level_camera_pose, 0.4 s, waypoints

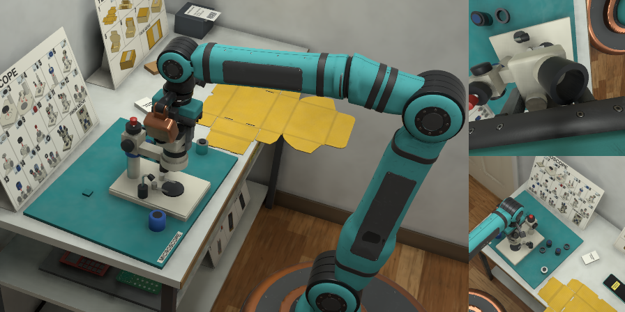R -47 970 1262, 0 100 0, 93 0 -38, 57. Camera 1158, 6 62 78, 100 -10 0
R488742565500600500593500462057

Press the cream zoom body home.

R488739565500600500593500462047
